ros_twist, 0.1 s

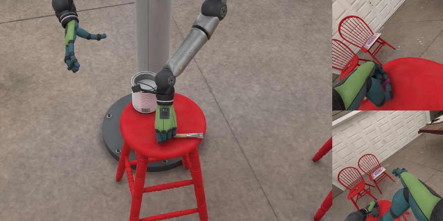R 401 -209 900, 42 80 -42, 88 -48 -3, 96, tips 16 -37 106, 21 130 107, 4 131 108, -13 131 104, -31 124 84. L 533 10 606, 0 0 -100, -100 3 0, 3, tips 17 -33 107, 18 -59 108, 6 -43 74, -10 -41 66, -21 -39 59. Camera 1546 -53 1881, -67 5 -74, 5 100 3

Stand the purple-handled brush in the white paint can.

right_twist: {linear: {x: -0.055, y: 0.091, z: -0.134}, angular: {x: -0.02, y: -0.07, z: 0.42}}
right_gripper: {position: 0.096}
right_thumb: {thumb_x: 0.000, thumb_y: 0.000, thumb_z: 0.000}
right_index: {index_x: 0.000, index_y: 0.000, index_z: 0.000}
right_middle: {middle_x: 0.000, middle_y: 0.000, middle_z: 0.000}
right_ring: {ring_x: 0.000, ring_y: 0.000, ring_z: 0.000}
right_little: {little_x: 0.000, little_y: 0.000, little_z: 0.000}
left_twist: {linear: {x: 0.000, y: 0.001, z: 0.000}, angular: {x: 0.00, y: 0.00, z: 0.00}}
left_gripper: {position: 0.000}
left_thumb: {thumb_x: 0.000, thumb_y: 0.000, thumb_z: 0.000}
left_index: {index_x: 0.002, index_y: 0.013, index_z: -0.002}
left_middle: {middle_x: 0.000, middle_y: 0.000, middle_z: 0.000}
left_ring: {ring_x: 0.000, ring_y: 0.000, ring_z: 0.000}
left_little: {little_x: 0.000, little_y: 0.000, little_z: 0.000}
